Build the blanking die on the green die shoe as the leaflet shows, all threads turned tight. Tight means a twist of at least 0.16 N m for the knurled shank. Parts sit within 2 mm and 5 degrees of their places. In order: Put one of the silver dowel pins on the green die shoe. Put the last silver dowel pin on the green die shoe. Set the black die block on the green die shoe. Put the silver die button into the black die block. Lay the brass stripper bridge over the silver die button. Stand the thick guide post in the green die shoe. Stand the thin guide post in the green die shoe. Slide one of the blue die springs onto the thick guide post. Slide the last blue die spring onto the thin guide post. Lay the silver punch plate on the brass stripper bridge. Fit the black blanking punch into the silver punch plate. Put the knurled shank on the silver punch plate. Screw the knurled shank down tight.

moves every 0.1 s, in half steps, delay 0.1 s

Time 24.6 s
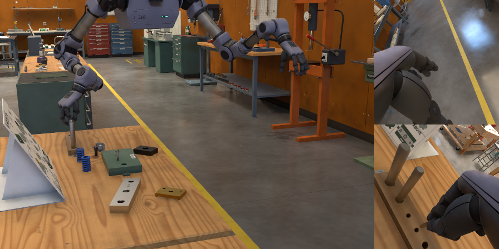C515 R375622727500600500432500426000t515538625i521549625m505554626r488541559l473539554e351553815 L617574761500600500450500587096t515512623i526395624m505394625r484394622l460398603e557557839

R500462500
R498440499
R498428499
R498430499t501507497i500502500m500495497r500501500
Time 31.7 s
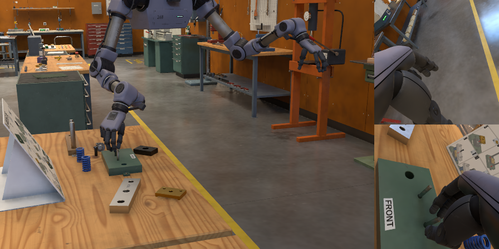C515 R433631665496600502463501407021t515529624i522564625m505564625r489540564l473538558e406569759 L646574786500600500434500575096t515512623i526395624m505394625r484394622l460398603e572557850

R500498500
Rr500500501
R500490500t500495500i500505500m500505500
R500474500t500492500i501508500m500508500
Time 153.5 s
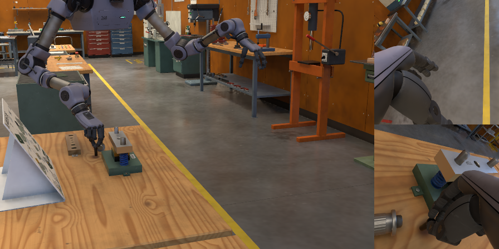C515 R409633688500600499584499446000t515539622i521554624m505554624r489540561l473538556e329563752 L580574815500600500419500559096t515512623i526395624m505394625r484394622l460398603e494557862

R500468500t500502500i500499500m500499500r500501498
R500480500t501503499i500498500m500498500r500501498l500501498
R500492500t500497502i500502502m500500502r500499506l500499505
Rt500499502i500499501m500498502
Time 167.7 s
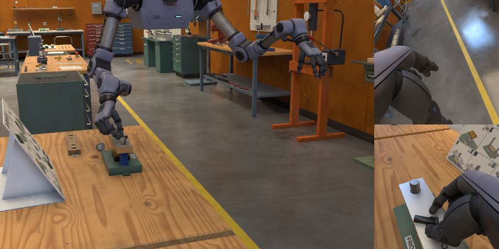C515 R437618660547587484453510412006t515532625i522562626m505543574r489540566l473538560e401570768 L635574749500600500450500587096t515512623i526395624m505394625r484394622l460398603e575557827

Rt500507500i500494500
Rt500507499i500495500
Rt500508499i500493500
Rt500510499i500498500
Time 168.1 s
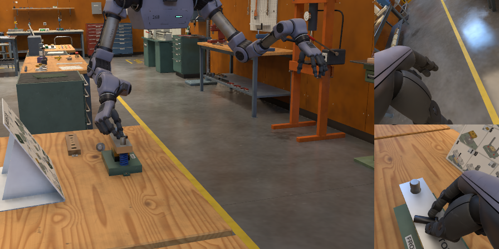C515 R437618660547587485453510412001t515533626i521556626m505543574r489540566l473538560e401570768 L635574749500600500450500587096t515512623i526395624m505394625r484394622l460398603e575557827

Rt500508498i499495498
Rt501515495i499488495m500500498r500500498l500500498
Rt503522491i499484492m500500497r500500497
Rt503526490i499484491m500500497r500500497l500500497
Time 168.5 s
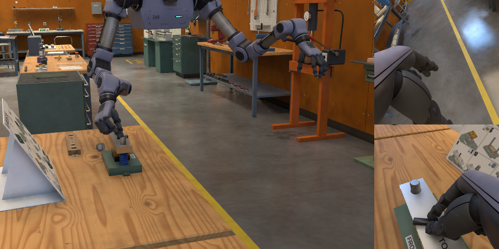C515 R437617659547587484453510412000t514533626i521551626m505543573r489540565l473538559e401570768 L635574749500600500450500587096t515512623i526395624m505394625r484394622l460398603e575557827

R499504502t504526491i499484492m500500497r500500497
R497494501i499480491m500500497r500500497l500500498
R499484502t503517495i499487495m500500497r500500497l500500498
R500474500t502510497i499492497m500500497r500500497l500500498
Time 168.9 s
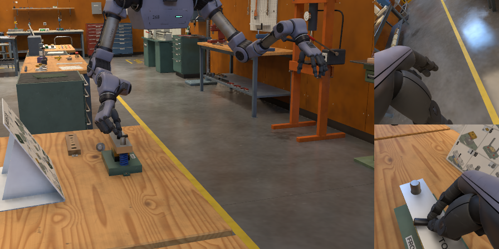C515 R437616660547587484453510412000t514542624i521549624m505544569r489540561l473538556e400570768 L635574749500600500450500587096t515512623i526395624m505394625r484394622l460398603e575557827

R500468500t503506498i500495498r500501498l500501498
R498478499t503507498i499493498r500501500
Rt503509497i499492497
Rt503510497i499490496
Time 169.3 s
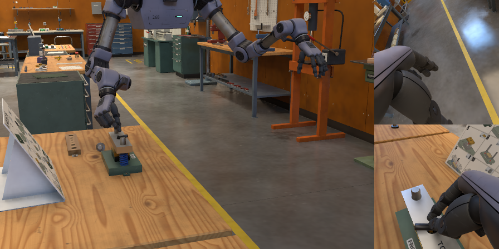C515 R436612660547587484453510412000t513542624i521550625m505544567r488541559l473539554e398569767 L635574749500600500450500587096t515512623i526395624m505394625r484394622l460398603e575557827

Rt503512496i499489495r500500499
R500498500
R502488501t503506498i500496498m500500501r500500501l500500501
R502480501t503493500i501509501m500500505r500499505l500499504
R500488500t502484500i502518501m500500506r500499507l500499505
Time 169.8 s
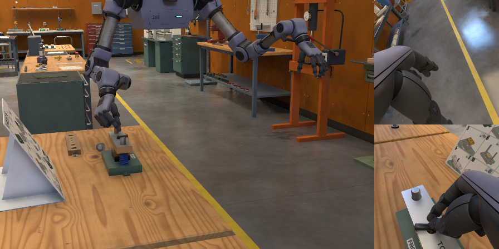C515 R437610660547587484453510412000t513542624i521549625m505543567r488541560l473539554e398569767 L635574749500600500450500587096t515512623i526395624m505394625r484394622l460398603e575557827

R500500500501500498500t501484501m500500506l500499504
R500504500t500489500i501511500
Rt500496500
Rt501500500i500501500
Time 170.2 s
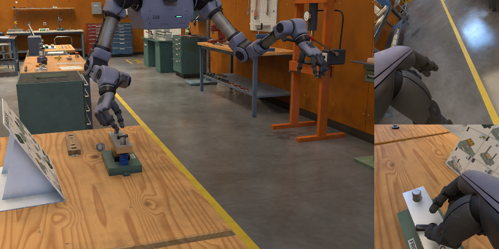C515 R437609660548587485453510412014t514526624i522567626m505543574r489540566l473537559e398569767 L635574749500600500450500587096t515512623i526395624m505394625r484394622l460398603e575557827

hold
R500502500500498500500t500501500i500499500
R503504499500488500500t500505499i500496499
R504506498500480500500t500501500i500499500
R503514499
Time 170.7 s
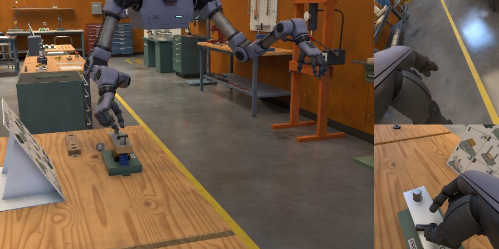C515 R437610660548587487458510410010t515529624i522565625m505543574r489540566l473537559e396568766 L635574749500600500450500587096t515512623i526395624m505394625r484394622l460398603e575557827

R502522501500494500500t500499500i500500501
R502530501t500502500i500497500
R500530500t500507499i499492498m500500498r500500498l500500499
R500526500t500501500i500498499m500501500r500499500l500500501
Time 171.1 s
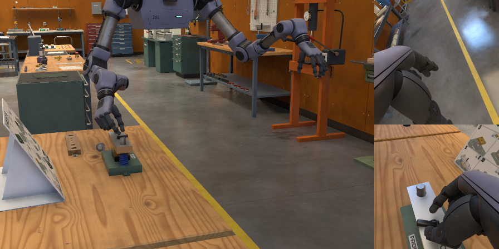C515 R437615660549587490462510408009t515529624i522564626m505543574r489540566l473537559e398569766 L635574749500600500450500587096t515512623i526395624m505394625r484394622l460398603e575557827

R500520500i500502500m500500501r500500501l500500501
Rt500497501m500500501r500500501
hold
Rt500501500
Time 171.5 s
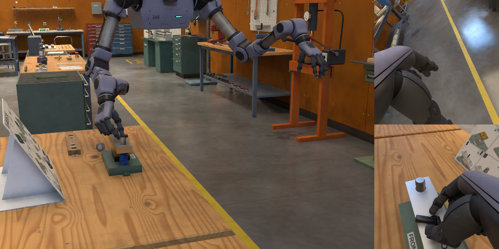C515 R437618660549587490462510408008t515530624i522563625m505544574r489540566l473537560e399569766 L635574749500600500450500587096t515512623i526395624m505394625r484394622l460398603e575557827

Rt500504500i500497500
Rt500505500
Ri500496500
Rt500505500i500497501
Rt499505500i499496501
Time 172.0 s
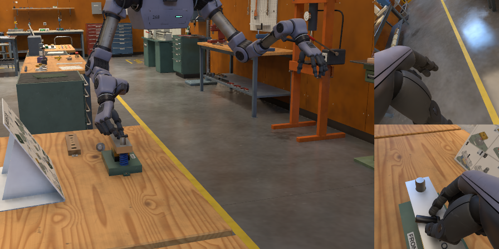C515 R437618660549586490462510408003t516533625i522560626m505544574r489540566l473537560e399569766 L635574749500600500450500587096t515512623i526395624m505394625r484394622l460398603e575557827

Rt499501500i499495500
Ri499493499
Rt500506498i500495498
Rt500511497i499492497m500500498r500500498l500500498
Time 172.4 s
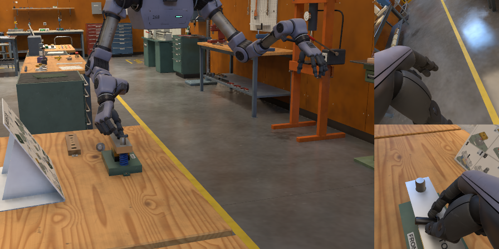C515 R437618660549586490462510408001t515533625i521555626m505544574r489540566l473537560e399569766 L635574749500600500450500587096t515512623i526395624m505394625r484394622l460398603e575557827

R501502503m500500497r500500497
R499492502m500500497r500500497l500500497
R499482502m500500497
R498470499t502507498i500492497r500501498l500501498
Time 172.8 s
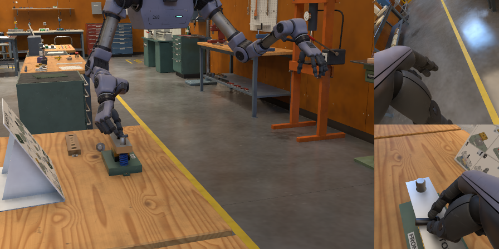C515 R437616660549587490462510408000t515540623i521551624m505544571r489540563l473537557e398569767 L635574749500600500450500587096t515512623i526395624m505394625r484394622l460398603e575557827

R501468498t501505499m500500498
R501480498t501506498m500500498r500501498l500501498
Rt500500501i500501501m500500505r500499504l500499504
Rt500502501i500499501r500499505
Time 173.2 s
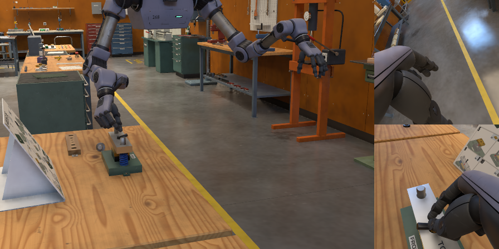C515 R438612660549587490462510408000t514540624i521552625m505543572r489540563l473537558e396568766 L635574749500600500450500587096t515512623i526395624m505394625r484394622l460398603e575557827

R500498500
Rt501502499i500498499m500500501l500500501
R500498500500496496500t501498499i500502499
R501498498499490490500t501491500i501510501
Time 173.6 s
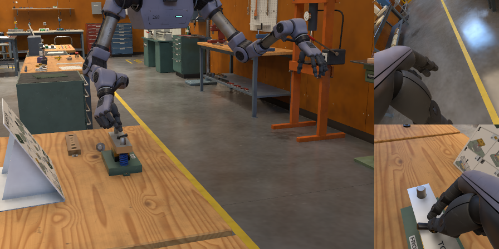C515 R438612660550586490463511408000t515540624i521552625m505544574r489540566l473537560e396568766 L635574749500600500450500587096t515512623i526395624m505394625r484394622l460398603e575557827

R501494498499484483500t500486500i501514500
R501492498497480477500i501512500
R502492497498478473500
R502492497498478473500
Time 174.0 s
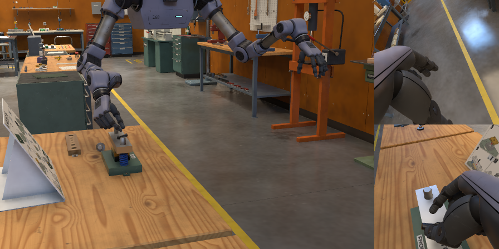C515 R439610660563578496477514404012t515527624i522566625m505544574r489540566l473537560e388564764 L635574749500600500450500587096t515512623i526395624m505394625r484394622l460398603e575557827

R502492497500480477500
R502496497500484481500
R502504497499488486500
R501510498499494490500
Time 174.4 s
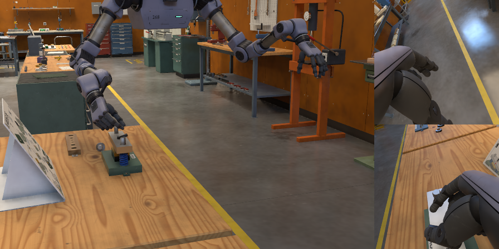C515 R440609659573568504491516402013t515527624i522567625m505544574r489540566l473537560e383560760 L635574749500600500450500587096t515512623i526395624m505394625r484394622l460398603e575557827

R500508500
hold
hold
hold
R500514500500498500500t500501500i500499500
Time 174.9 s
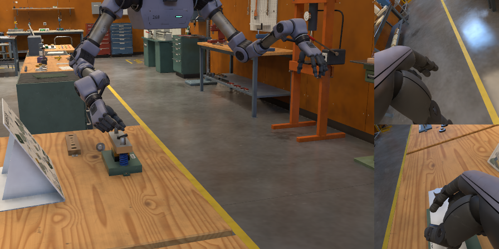C515 R440610659575566504492515402013t515527624i522567625m505544574r489540566l473537560e384559760 L635574749500600500450500587096t515512623i526395624m505394625r484394622l460398603e575557827

R499528502t501504500i500498500
R499536502t501509498i499492498m500500498r500500498l500501498
R499534502t500501500i500499500m500500501r500499500l500501500
R500528500t500504499i500496499m500500499r500500499l500500499
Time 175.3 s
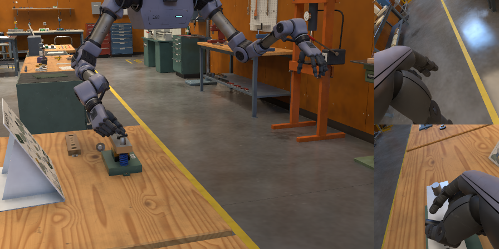C515 R440616660575566505493516401005t515532623i522561624m505543573r489540565l473538559e387561759 L635574749500600500450500587096t515512623i526395624m505394625r484394622l460398603e575557827

R501518498t499496501i500503501m500500501r500500501l500500501
R500510500t500497501
R500504500t500496501
R499504502501500503500
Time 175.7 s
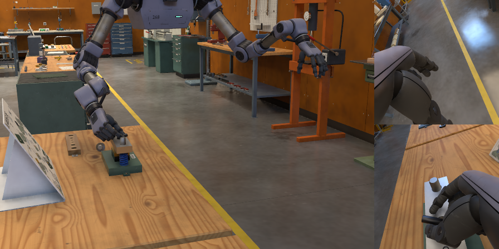C515 R440619659575566505493515401009t516530624i522563625m505543574r489540566l473538560e388562759 L635574749500600500450500587096t515512623i526395624m505394625r484394622l460398603e575557827

Rt499497501
Ri500502501
R499504502500502500500t499500500i500501501
R500504504500506500500
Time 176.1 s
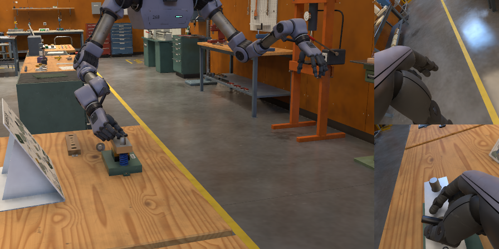C515 R440619659574567505493515401010t516528625i522563625m505543574r489540566l473538560e388562759 L635574749500600500450500587096t515512623i526395624m505394625r484394622l460398603e575557827

R501504505497510501500
R500504504497510501500
R501504503t499501500
Ri500502500
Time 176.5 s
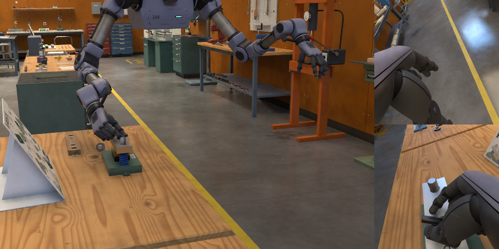C515 R440618659574567500487514402010t516528625i522563626m505543574r489540566l473538560e388563761 L635574749500600500450500587096t515512623i526395624m505394625r484394622l460398603e575557827

Rt499502500i500499500
Rt499506500i499495500
hold
Rt499507500i499494500
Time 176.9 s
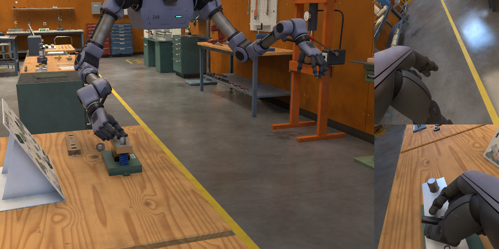C515 R440618659574567500487514402006t516530625i522560626m505543574r489540566l473538560e388563761 L635574749500600500450500587096t515512623i526395624m505394625r484394622l460398603e575557827

Rt499503499i500494500
Rt499502499i500494500
Ri500493500
Rt499508498i500495498
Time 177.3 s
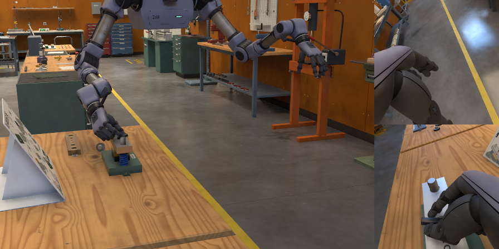C515 R440618659574567500487514402004t516530625i521554626m505543574r489540566l473538560e388563761 L635574749500600500450500587096t515512623i526395624m505394625r484394622l460398603e575557827

R501502503t499512497i499493496m500500498r500500498l500500498
R501496503t499513497i499493496m500500497r500500497
R500490500t500513496i499491496m500500497r500500497l500500497
R498480499t501513497i499489496m500500497r500500497
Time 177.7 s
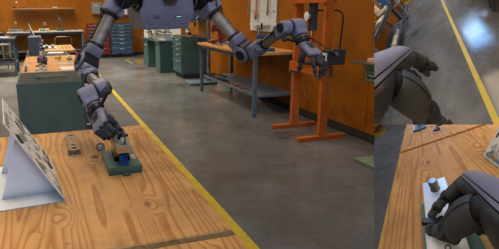C515 R440618660574567500487514402001t514533625i521554625m505544571r489540563l473538557e388563762 L635574749500600500450500587096t515512623i526395624m505394625r484394622l460398603e575557827

R500474500t503513496i499488495m500500497r500500497l500500498
R500472500t503509498i499490497m500500497r500500497l500500498
R500474500m500500497r500500497l500500498
R500482500i499490496m500500497r500501497l500500498
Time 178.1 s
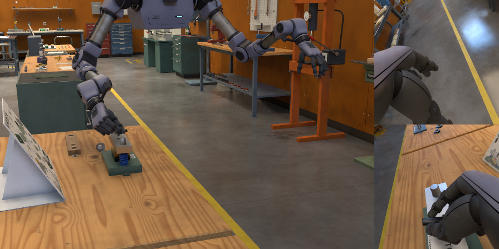C515 R440612660574567500487514402001t514533625i521554626m505544568r489540560l473538555e385561762 L635574749500600500450500587096t515512623i526395624m505394625r484394622l460398603e575557827

Rm500500497l500501498
hold
Rt503510497i499491496m500501498r500501499l500501498
R499498502502500501500
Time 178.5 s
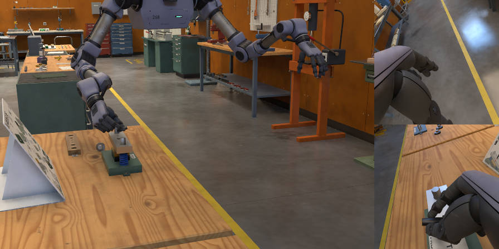C515 R440611660574567500487514402001t515533625i521554625m505544564r488541557l473539553e385561762 L635574749500600500450500587096t515512623i526395624m505394625r484394622l460398603e575557827

R493486508502502508500
R484474519503504518500t503510497m500500499r500501499l500501499
R467470539504506528500
R452476560506510536500t503512497i499489496
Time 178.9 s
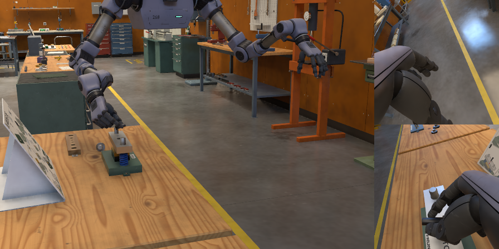C515 R436607664566575499483514403002t515533625i521554625m505545563r488543556l472540551e380559766 L635574749500600500450500587096t515512623i526395624m505394625r484394622l460398603e575557827

R441486574508512545500t503514496i499487495
R436492580508514549500t503516495i499485494
R431496584509514552500t503517494i498483492
R429502588510514553500t504519493i499482491
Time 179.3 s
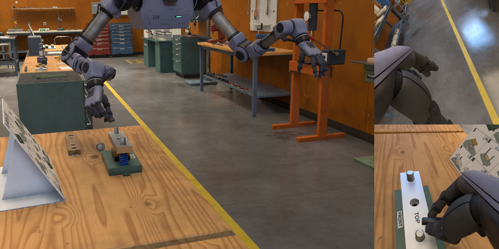C515 R422606680537593498469511406001t515533625i521554626m505544563r488543556l472540551e369554775 L635574749500600500450500587096t515512623i526395624m505394625r484394622l460398603e575557827

R431504587511514551500t504520493i498481491
R431504587510514553500
R430506589510514553500i499482492
R431508587510514553500
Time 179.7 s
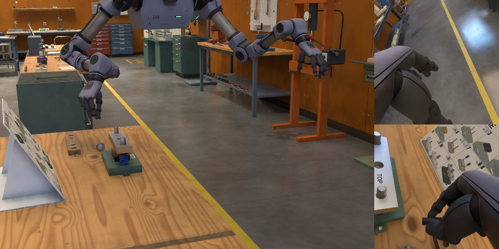C515 R406606698501600502456502410001t515533624i521554625m505544563r488543556l472540551e368555787 L635574749500600500450500587096t515512623i526395624m505394625r484394622l460398603e575557827

R430508586512514554500
R429510588511516556500
R429514588511516556500
R430520586511516556500
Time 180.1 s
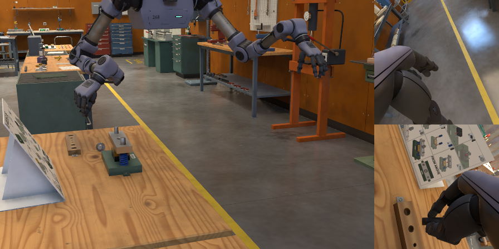C515 R390608715466593510448490415001t515533624i521554625m505544563r488543556l472540551e376560801 L635574749500600500450500587096t515512623i526395624m505394625r484394622l460398603e575557827

R431534584512514554500
R438550577512514554500
R450570563511514551500
R467580543508512545500
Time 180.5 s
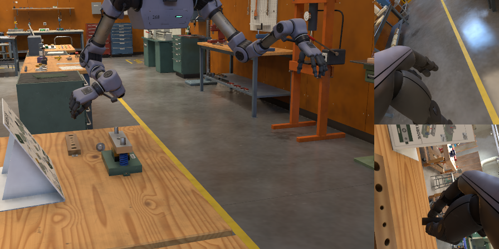C515 R376616731435573521446476419001t515533624i521554625m505544563r488543556l472540551e386564811 L635574750500600500450500587096t515512623i526395624m505394625r484394622l460398603e575557827

R481578524506510536500t505518494i498483492
R493570512505508531500t506520493i499481491
R498556503504506521500
R499542502503504511500
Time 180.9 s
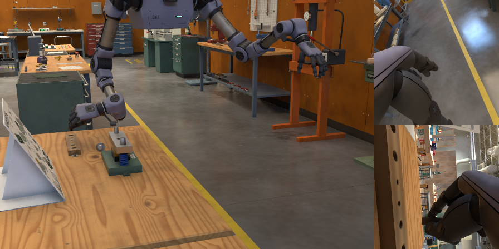C515 R373630735422556528448466422001t517533625i521554625m505544563r488543556l472540551e398570806 L635574749500600500450500587096t515512623i526395624m505394625r484394622l460398603e575557827

R497524501t504520493i499482491
hold
R500500500500500500500t503515496i499487495m500501499
Rt502510497i499492497
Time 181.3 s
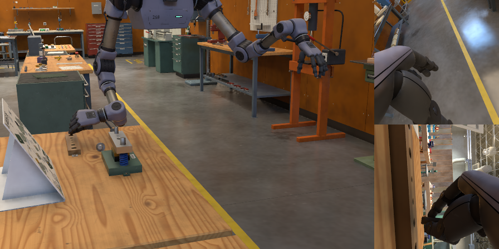C515 R373633735421554529448466422001t517533625i521554625m505545563r488543556l472540551e400571805 L635574749500600500450500587096t515512623i526395624m505394625r484394622l460398603e575557827

Ri499491496
Ri499490496
R500502500507500500500m500500501
R500504500512500500500
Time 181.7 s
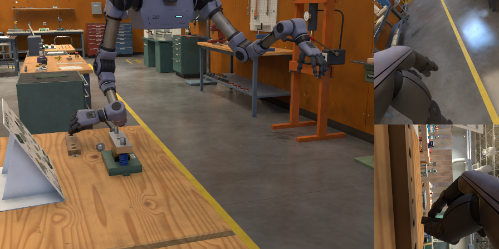C515 R373633735421554530448467421002t517533625i521555626m505545562r488543556l472540551e400571805 L635574749500600500450500587096t515512623i526395624m505394625r484394622l460398603e575557827

R499504497513500501500
R499504497515500502500
R499504497513500501500
R500504500512500500500
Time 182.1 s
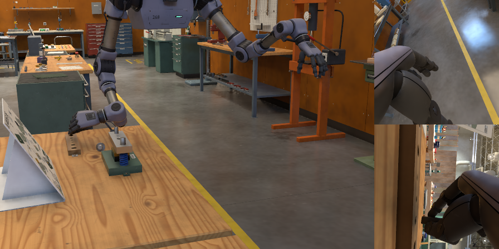C515 R373634735421549535448475418002t517533625i521555626m505545563r488543556l472540551e401572803 L635574749500600500450500587096t515512623i526395624m505394625r484394622l460398603e575557827

hold
hold
hold
R500504500501500498500
R500508500
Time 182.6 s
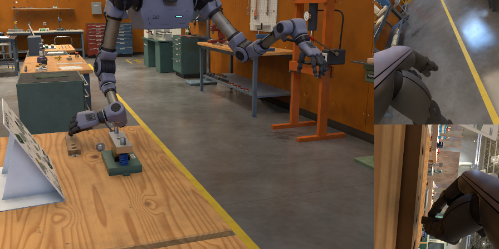C515 R373634735421549536448477418002t517533625i521555626m505545563r488543556l472540551e401572802 L635574749500600500450500587096t515512623i526395624m505394625r484394622l460398603e575557827

R500508500501500498500
R502506501
R502506501t501509497
R501508498
